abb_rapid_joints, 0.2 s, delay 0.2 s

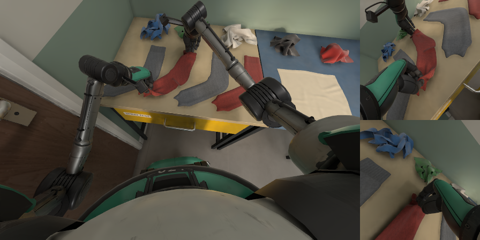R joints 58 13 -39 72 11 -78 45, 680 -126 810, 1 0 -100, 97 -25 0, 0, tips 12 49 120, 18 55 125, 3 55 125, -12 51 122, -27 53 109. L joints 20 17 -21 123 24 -87 -1, 460 77 810, -1 0 -100, -82 57 1, 0, tips 17 -46 121, 20 -60 126, 4 -57 124, -12 -53 122, -28 -55 109. Torso joints 205. Base. Head -8 57. Camera 139 -9 1228, 38 -7 -92, -13 -99 2
T_ROB_R: MoveAbsJ [57.9,13.1,-38.5,71.8,10.8,-78.2,45.2], vmax, fine, tool0;
T_ROB_R: g_MoveTo 0.0;
T_ROB_R: Set_thumb [12.3,49.4,119.6];
T_ROB_R: Set_index [18.0,54.6,125.0];
T_ROB_R: Set_middle [2.9,55.1,124.6];
T_ROB_R: Set_ring [-12.4,50.6,121.8];
T_ROB_R: Set_little [-27.2,52.8,109.3];
T_ROB_L: MoveAbsJ [19.7,16.7,-21.4,122.7,24.4,-87.1,-1.3], vmax, fine, tool0;
T_ROB_L: g_MoveTo 0.0;
T_ROB_L: Set_thumb [16.7,-46.2,121.1];
T_ROB_L: Set_index [20.2,-59.7,125.7];
T_ROB_L: Set_middle [3.5,-56.8,124.2];
T_ROB_L: Set_ring [-12.1,-52.9,121.8];
T_ROB_L: Set_little [-27.9,-54.6,108.9];
Set_torso [204.8];
Set_base [0.0,0.0,0.0];
Set_head [-7.5,57.4];

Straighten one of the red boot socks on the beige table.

T_ROB_R: MoveAbsJ [59.7,13.6,-37.6,74.6,12.0,-82.5,44.3], vmax, fine, tool0;
T_ROB_R: Set_thumb [19.4,69.5,108.5];
T_ROB_R: Set_index [19.7,36.6,117.0];
T_ROB_R: Set_middle [4.9,46.0,120.5];
T_ROB_R: Set_ring [-12.4,50.1,121.8];
T_ROB_R: Set_little [-27.2,51.8,109.3];
T_ROB_L: MoveAbsJ [23.6,15.7,-21.1,124.6,25.6,-92.8,0.3], vmax, fine, tool0;
T_ROB_L: Set_thumb [19.1,-69.2,108.4];
T_ROB_L: Set_index [20.0,-39.0,117.5];
T_ROB_L: Set_middle [4.4,-49.5,120.8];
T_ROB_L: Set_ring [-12.1,-53.0,121.8];
T_ROB_L: Set_little [-27.9,-54.1,108.9];
Set_base [-0.1,0.0,0.0];
